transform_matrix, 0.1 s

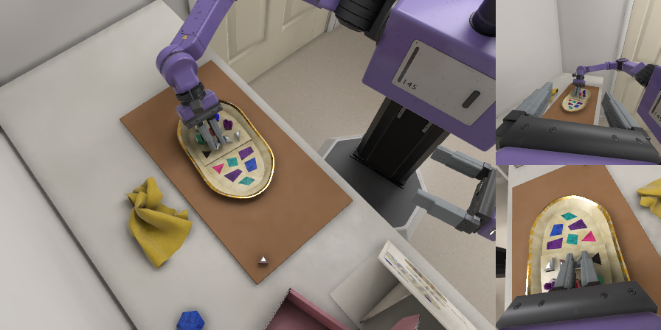R 457 -372 41, 18 62 -76, 94 -34 -6, 15. L 410 57 336, 7 -99 -7, -98 -6 -18, 94. Camera 799 -31 928, -35 -25 -91, -60 80 1
right matrix: 0.297 0.938 0.176 0.457 0.705 -0.340 0.622 -0.372 0.644 -0.061 -0.763 0.041; gripper: 0.015
left matrix: -0.176 -0.982 0.072 0.410 -0.082 -0.058 -0.995 0.057 0.981 -0.181 -0.070 0.336; gripper: 0.094

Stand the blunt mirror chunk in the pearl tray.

right matrix: 0.247 0.941 0.230 0.455 0.662 -0.338 0.669 -0.374 0.707 -0.013 -0.707 0.040; gripper: 0.008
left matrix: -0.175 -0.982 0.072 0.410 -0.082 -0.058 -0.995 0.057 0.981 -0.180 -0.070 0.336
